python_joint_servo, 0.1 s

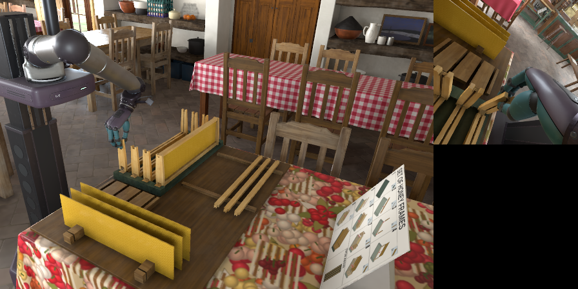R joints 21 77 58 118 90 -95 8, 374 48 919, 4 -4 -100, -5 -100 4, 5, tips 16 35 124, 25 54 126, 7 56 125, -10 43 56, -22 42 51. Torso joints 825. Base. Camera 1234 -802 1526, -41 79 -45, 88 48 5
arm.servo_j([0.360, 1.351, 1.018, 2.059, 1.568, -1.662, 0.132])
arm.gripper.move(0.005)
arm.move_thumb(0.016, 0.035, 0.124)
arm.move_index(0.025, 0.054, 0.126)
arm.move_middle(0.007, 0.056, 0.125)
arm.move_ring(-0.010, 0.043, 0.056)
arm.move_little(-0.022, 0.042, 0.051)
torso.move(0.825)
base.move(0.000, 0.000, 0.000)

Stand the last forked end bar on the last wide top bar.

arm.servo_j([0.342, 1.361, 1.009, 2.052, 1.561, -1.662, 0.144])
arm.gripper.move(0.000)
arm.move_thumb(0.019, 0.053, 0.117)
arm.move_index(0.022, 0.044, 0.122)
arm.move_middle(0.006, 0.048, 0.122)
